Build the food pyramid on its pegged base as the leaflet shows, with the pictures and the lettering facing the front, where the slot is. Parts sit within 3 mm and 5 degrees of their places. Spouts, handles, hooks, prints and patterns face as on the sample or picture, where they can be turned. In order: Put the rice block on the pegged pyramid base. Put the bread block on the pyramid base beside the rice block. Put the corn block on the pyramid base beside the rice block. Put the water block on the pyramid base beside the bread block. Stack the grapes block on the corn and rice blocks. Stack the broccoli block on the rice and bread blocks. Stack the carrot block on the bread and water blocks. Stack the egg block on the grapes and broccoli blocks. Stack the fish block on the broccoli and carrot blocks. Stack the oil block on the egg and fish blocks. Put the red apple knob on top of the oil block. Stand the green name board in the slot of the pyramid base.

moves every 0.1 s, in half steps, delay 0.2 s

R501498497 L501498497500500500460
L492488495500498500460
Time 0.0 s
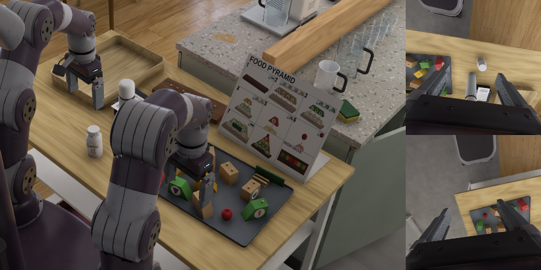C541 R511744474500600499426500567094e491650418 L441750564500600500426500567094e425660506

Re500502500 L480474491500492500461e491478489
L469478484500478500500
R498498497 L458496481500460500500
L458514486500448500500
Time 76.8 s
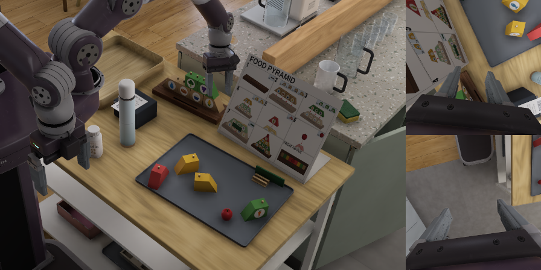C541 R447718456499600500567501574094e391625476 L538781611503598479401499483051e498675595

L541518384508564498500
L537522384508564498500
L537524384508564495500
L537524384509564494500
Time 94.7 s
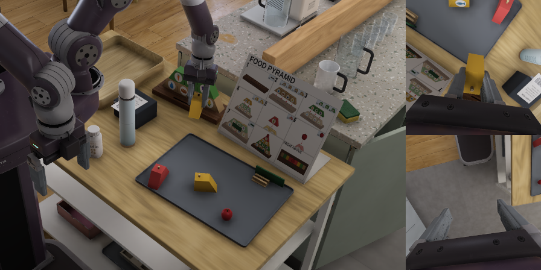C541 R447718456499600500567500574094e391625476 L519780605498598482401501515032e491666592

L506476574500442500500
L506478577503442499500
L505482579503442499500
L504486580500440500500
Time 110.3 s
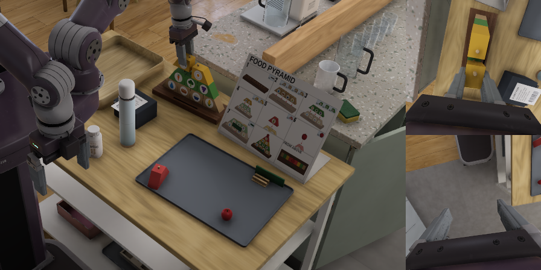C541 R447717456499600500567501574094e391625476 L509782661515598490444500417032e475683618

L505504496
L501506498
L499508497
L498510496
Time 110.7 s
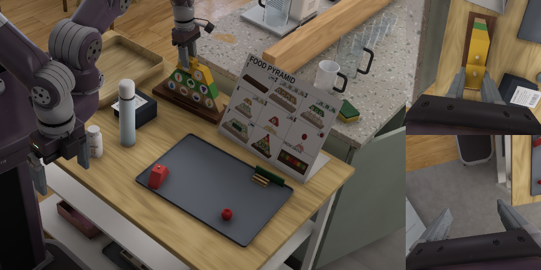C541 R447717456499600500567501574094e391625476 L511783660515598489443500418032e476685618

L499510497
L498510499
hold
hold
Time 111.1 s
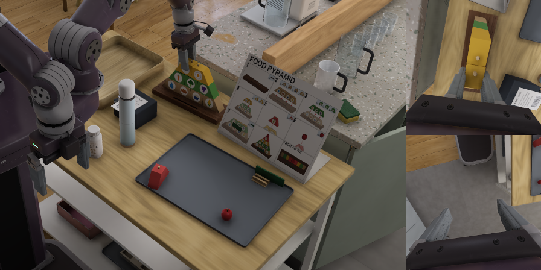C541 R447717456499600500567501574094e391625476 L511786660515598489443500418032e476687619

hold
L499500497500500500513
hold
hold
hold
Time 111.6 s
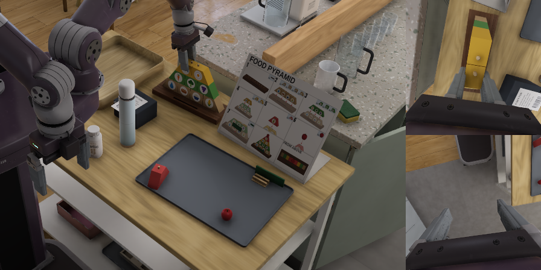C541 R447717456499600500567501574094e391625476 L511786660515598489443500418046e476687619

hold
hold
L499470497500500500506
L498442492
L494422468500508500500
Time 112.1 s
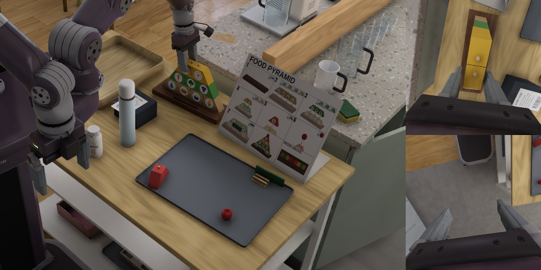C541 R447717456499600500567501574094e391625476 L511784660515598489443500418051e476686618

L488420436500520500500
L482448404500536500500
L479486381499550502500
L479512374499556502500
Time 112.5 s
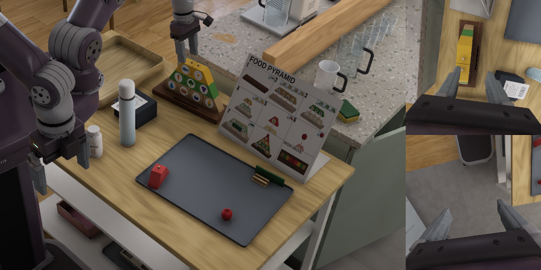C541 R447717456499600500567501574094e391625476 L510771651515598489435501424051e475672614

L476526375499558502500
L475532376499558502500
L474534378499558502500
L474538378499556502500
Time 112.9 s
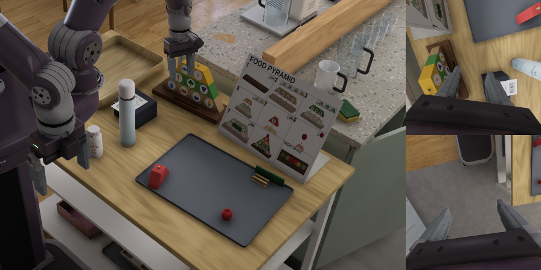C541 R447718456499600500567501574094e391625476 L505775624508598484410500457051e477661603

L473540380498556499500
L474542383498558499500
L473542384500556500500
L475544385500552500500
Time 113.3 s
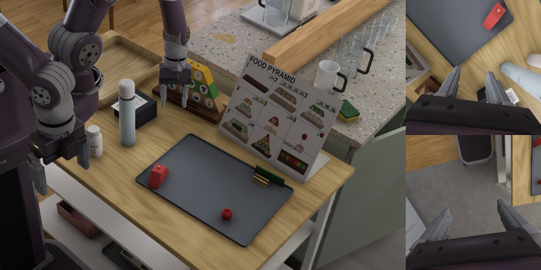C541 R447718456499600500567501574094e391625476 L500785595499598483400500504051e484662591

L475546385500548500500
L474546390500532500500
L478546399498514499500
L483542426498504499500
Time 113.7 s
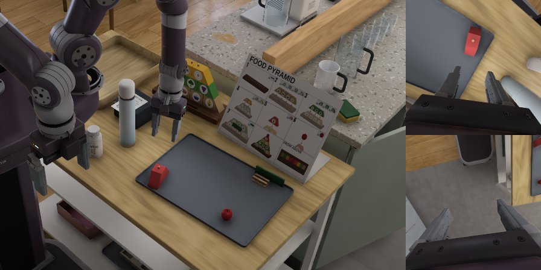C541 R447718456499600500567501574094e391625476 L495794573494599485406499535051e489668580

L489536453
L496520476
L500506493
hold
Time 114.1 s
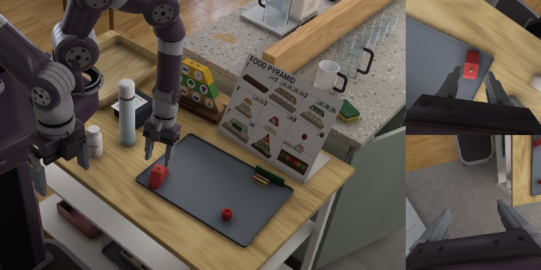C541 R447718456499600500567501574094e391625476 L492803558493599485408499539051e488678565

hold
hold
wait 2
L499498502
hold
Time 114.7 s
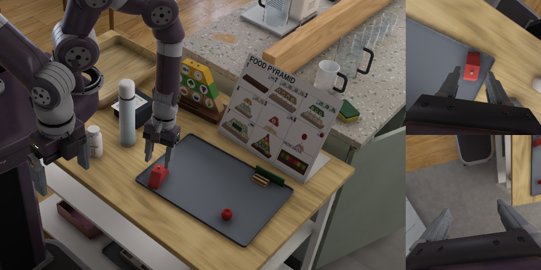C541 R447718456499600500567501574094e391625476 L492803558493598484408500538051e488678565

hold
hold
L500522496
L501544494
L500550496500502500500
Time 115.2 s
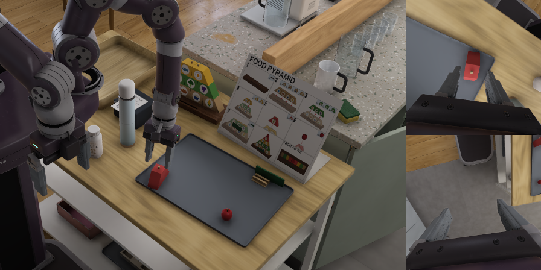C541 R447718456499600500567501574094e391625476 L492804559493599484408500538051e488680565

L500544500
L499526502
hold
hold
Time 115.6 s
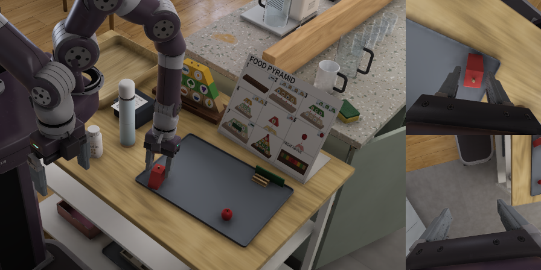C541 R448718456499600500567500574094e391625476 L493814558493598484408500539051e489689565

hold
L498498499500500500475
hold
hold
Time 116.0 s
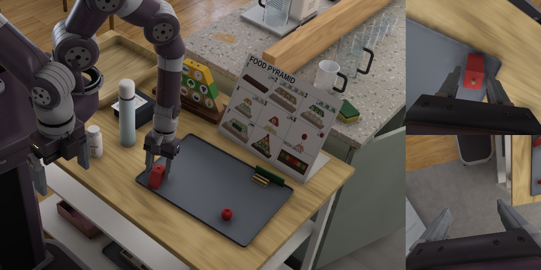C541 R447718456499600500567500574094e391625476 L493815558493598484408500539051e489689565

hold
hold
L498498499500500500494
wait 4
L502476508
L505452522500498500500
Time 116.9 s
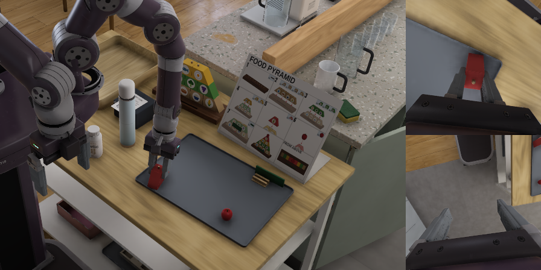C541 R447718456499600500567501574094e391625476 L493814558493598484408500539032e489689565

L511434547500492500500
L516426569500482500500
L520426585500464500500
L522430594500448500500
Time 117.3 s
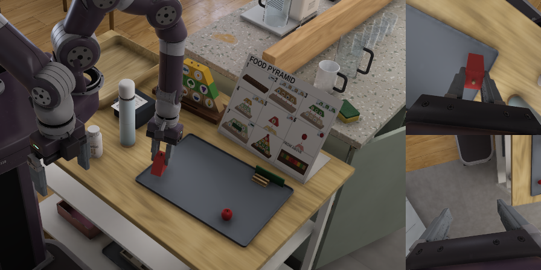C541 R447718456499600500567500574094e391625476 L495802568495598483405500533032e489676574

L523434596502442501500
L524438597502440501500
L526442603502440501500
L526444606500440500500
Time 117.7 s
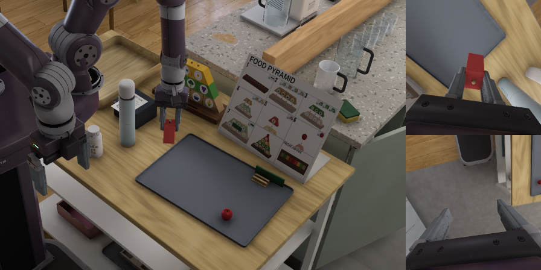C541 R447718456499600500567500574094e391625476 L501787589502598482400500492032e486664588

L527450608500438500500
L528456611503438499500
L528462611503440499500
L528466614503442499500
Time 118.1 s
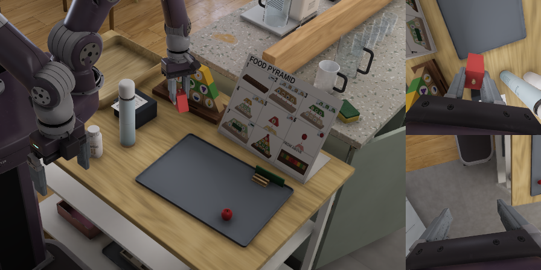C541 R447718456499600500567500574094e391625476 L506776612509598485414500448032e480658598

L527470616500448500500
L527476616500458500500
L526482613503476499500
L524486602503490499500
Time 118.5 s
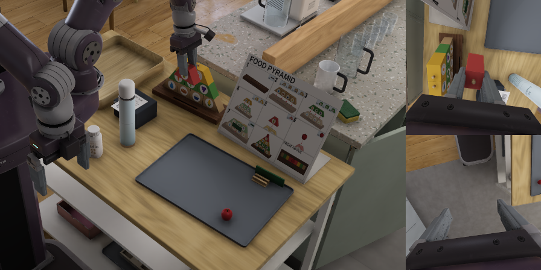C541 R447718456499600500567500574094e391625476 L512770638514598488440499420032e478662607

L518498577
L512508550
L507508523
L501502506
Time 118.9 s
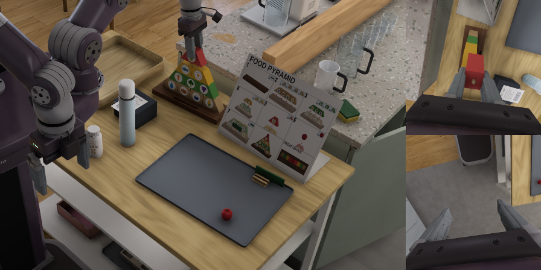C541 R447717456499600500567500574094e391625476 L516769656514598490444499417032e478672614

hold
hold
hold
hold
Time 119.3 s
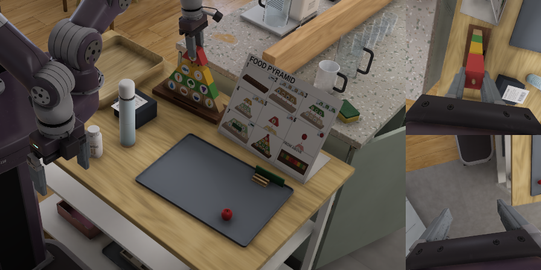C541 R447718456499600500567500574094e391625476 L516770657514598490444500417032e478673614

L502502497500502500500
L503508495
L502510497500502500500
L499508497
L499506497
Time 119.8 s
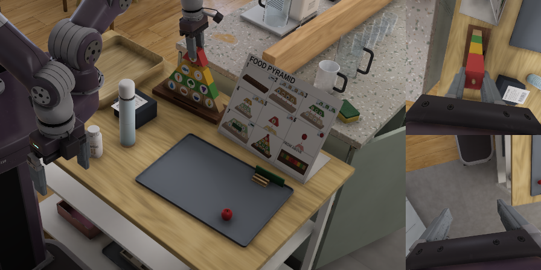C541 R447717456499600500567501574094e391625476 L517771656514598490443500418032e479675615

L499508497
L498510499
L498510499
L498506499
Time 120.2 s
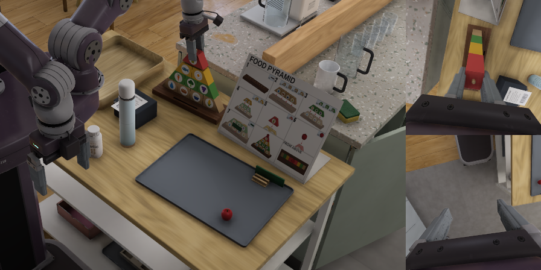C541 R447717456499600500567501574094e391625476 L517774656514598490443500418032e479676615

hold
L499500497
hold
L499500497500500500513
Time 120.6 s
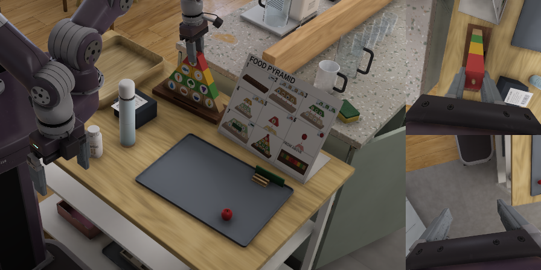C541 R447718456499600500567500574094e391625476 L517775656514598490443500418032e479677615

hold
hold
hold
hold
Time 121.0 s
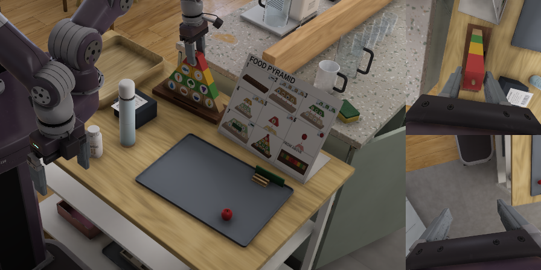C541 R447718456499600500567501574094e391625476 L517775656514598490443500418045e479677615

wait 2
L499472497500502500505
L500446493500504500500
L505424470500514500500
L511418444500526500500
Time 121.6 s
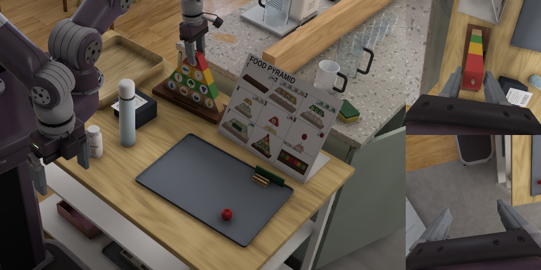C541 R447717456499600500567501574094e391625476 L517771656514598490442500418050e479673614

L519438420502542501500
L522468403502554504500
L524494397502560504500
L523508399501562503500
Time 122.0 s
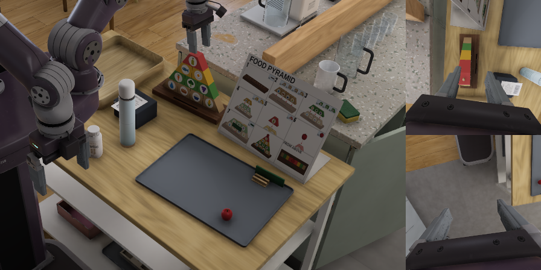C541 R447718456499600500567501574094e391625476 L520758643511599489424501435050e481659604

L520514399502562501500
L518518403504562500500
L518522403503560502500
L520526404502560501500
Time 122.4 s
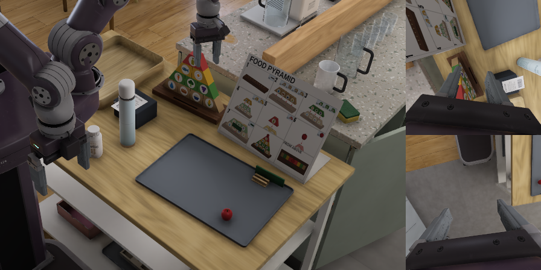C541 R447718456499600500567501574094e391625476 L525759624504599488405500469050e485656596

L519528406503560499500
L518528407503560499500
L516530409501560498500
L516532409501560498500
